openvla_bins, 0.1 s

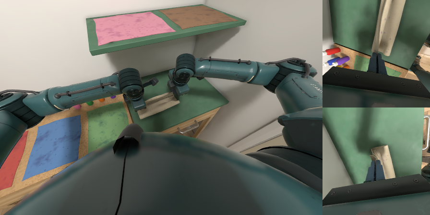R 69 -85 554, -4 24 97, 37 91 -21, 2. L -107 -19 511, -9 26 96, 36 91 -22, 2. Base. Head -13 54. Camera 1308, 0 -59 -81

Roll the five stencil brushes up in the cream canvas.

128 128 126 130 130 128 7 128 127 126 130 128 128 7 128 128 128 128 128
